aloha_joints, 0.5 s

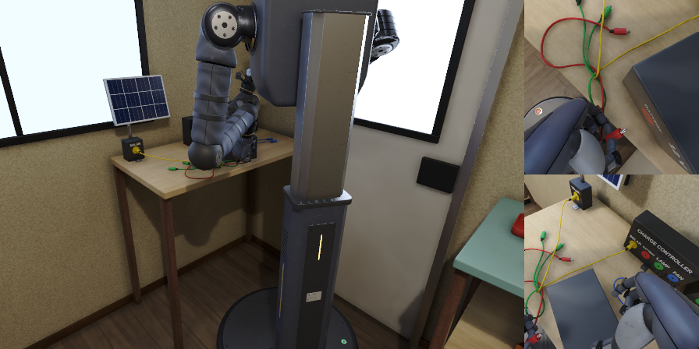R joints 56 -3 -55 52 60 -80 -1, 535 89 935, -48 -8 -87, 56 74 -37, 51, tips 15 2 125, 15 91 126, 6 43 74, -10 40 66, -22 39 59. L joints -8 11 -33 116 -4 -87 145, 381 72 840, 44 -58 -68, 8 -73 67, 0, tips 18 -37 105, 18 -57 109, 7 -45 63, -11 -42 56, -22 -42 51. Torso joints 815. Base. Camera -851 361 1319, 88 -25 -40, -25 -97 3
[-0.147, 0.199, -0.574, 2.026, -0.070, -1.526, 2.526, 0.00, 0.018, -0.037, 0.105, 0.018, -0.057, 0.109, 0.007, -0.045, 0.063, -0.011, -0.042, 0.056, -0.022, -0.042, 0.051, 0.970, -0.061, -0.967, 0.916, 1.047, -1.388, -0.012, 0.53, 0.015, 0.002, 0.125, 0.015, 0.091, 0.126, 0.006, 0.043, 0.074, -0.010, 0.040, 0.066, -0.022, 0.039, 0.059, 0.815, 0.000, 0.000, 0.000]

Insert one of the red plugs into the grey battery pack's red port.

[0.110, 0.211, -0.551, 1.853, 0.293, -1.814, 2.472, 0.00, 0.022, -0.062, 0.086, 0.026, -0.028, 0.085, 0.007, -0.045, 0.063, -0.011, -0.043, 0.055, -0.022, -0.042, 0.051, 0.969, -0.059, -0.967, 0.920, 1.047, -1.389, -0.010, 0.53, 0.015, 0.002, 0.124, 0.015, 0.091, 0.126, 0.006, 0.043, 0.074, -0.010, 0.040, 0.065, -0.021, 0.039, 0.060, 0.815, 0.000, 0.000, 0.000]
